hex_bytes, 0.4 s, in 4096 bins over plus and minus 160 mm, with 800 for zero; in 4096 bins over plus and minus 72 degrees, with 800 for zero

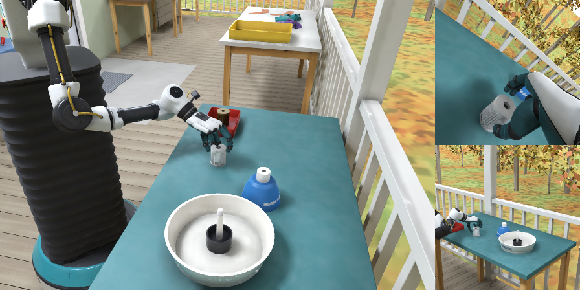R 16 580 917, 30 94 -16, 84 -33 -43, 65, tips 15 6 124, 24 87 126, 7 87 126, -10 40 66, -21 39 60. Base. Camera 642, 1 53 85, 100 -2 0

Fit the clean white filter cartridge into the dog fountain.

7F77CD88F80080080050E800800800800800800800800800800800800800800800800800800
